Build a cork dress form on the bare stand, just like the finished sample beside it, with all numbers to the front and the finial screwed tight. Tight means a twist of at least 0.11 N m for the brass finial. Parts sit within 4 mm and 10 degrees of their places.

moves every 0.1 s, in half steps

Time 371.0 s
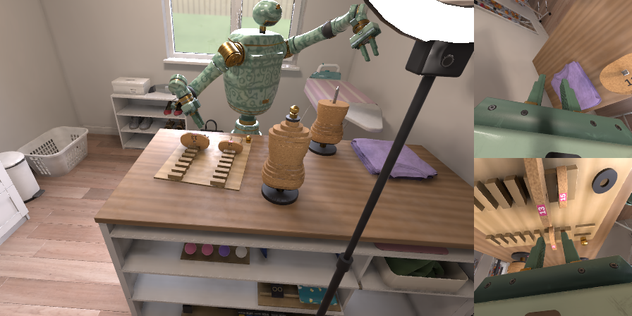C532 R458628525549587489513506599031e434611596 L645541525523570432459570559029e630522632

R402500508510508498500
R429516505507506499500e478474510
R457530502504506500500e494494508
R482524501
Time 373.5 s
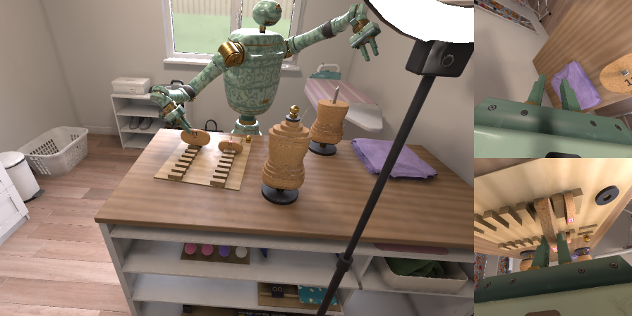C532 R449634521563576488518501598015e434611595 L645541525523570432459570558029e630522632

R577456436485498500500e523514454
R589456446482498501500e530520459
R597454461478496501500e535524467
R603452472476496500500e538526475
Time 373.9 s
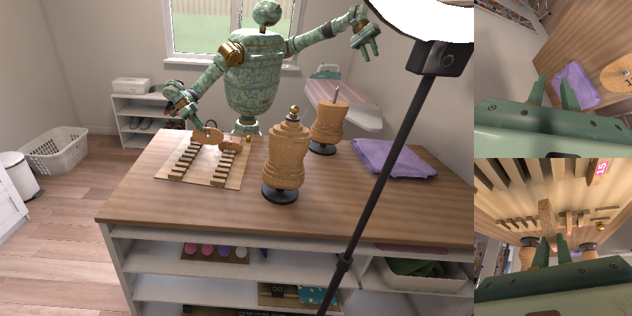C532 R467625509563575479516514598015e440614586 L645541525523570432459570559029e630522632

R603450486476494500500e541528482
R605450497475494497500
R606452504475494497500
R605452506476494500500
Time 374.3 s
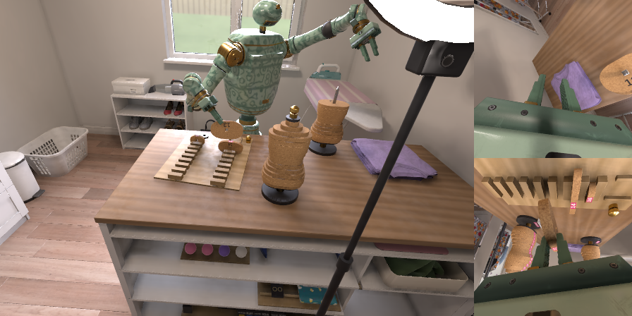C532 R489615508564570468513531594015e449620582 L645541525523570432459570559029e630522632

R605450506474492499500e547520473
R605450506474492499500e554520470
R605452506474492499500e555516466
R605450506474494499500e555510461
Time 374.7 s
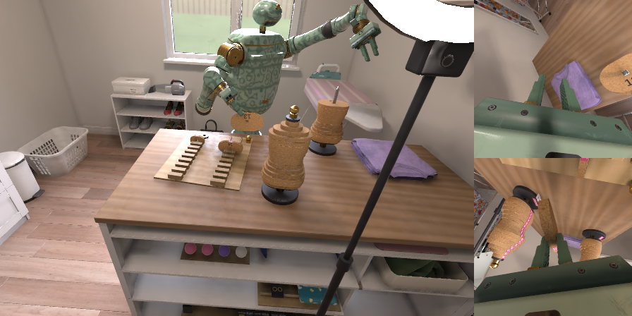C532 R512605509565564459507548587015e459623576 L645541525523570432459570559029e630522632

R605450506474494499500e560508459
R605450506476492500500e566504457
R603450505476492500500e572500458
R605450506474494499500e577498461
